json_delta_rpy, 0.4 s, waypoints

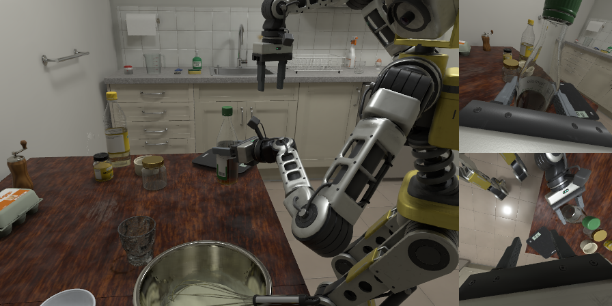R 407 63 1096, 0 0 -100, 41 91 0, 60. L 492 180 921, 98 -9 -18, -9 -100 0, 64. Camera -11 911 1261, 51 -77 -38, -83 -56 1

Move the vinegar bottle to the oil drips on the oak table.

{"right": {"position": {"x": 26.4, "y": 46.4, "z": -4.6}, "rotation": {"roll": 0.2, "pitch": 0.4, "yaw": -42.9}}, "left": {"position": {"x": -34.7, "y": -59.4, "z": 0.5}, "rotation": {"roll": 0.0, "pitch": -0.2, "yaw": -7.8}, "grip": 0.49}}
